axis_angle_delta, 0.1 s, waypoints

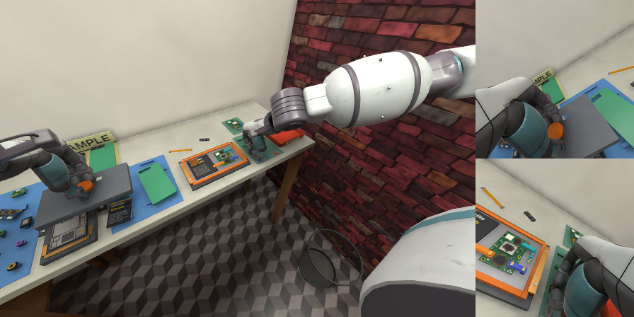R 612 -336 5, -1 0 -100, 99 -10 -1, 0, tips 24 43 133, 27 70 136, 9 56 79. L 629 143 118, 2 -3 -100, -100 0 -2, 28, tips 21 -35 154, 34 -83 155, 9 -83 154. Base. Camera 248 -43 428, 60 -38 -70, -53 -85 0

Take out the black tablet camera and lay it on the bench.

right position: 0.0 0.0 0.0; rotation: -0.06 -0.01 -1.00 0.8; gripper: 0.2; thumb: 0.0 -0.2 0.0; index: 0.0 0.1 0.0; middle: 0.0 0.0 0.0
left position: 0.0 0.0 0.0; gripper: 1.2; thumb: 0.1 -0.9 -0.2; index: -0.1 0.6 -0.1; middle: 0.0 0.4 -0.1
base: 0.0 0.0 0.0
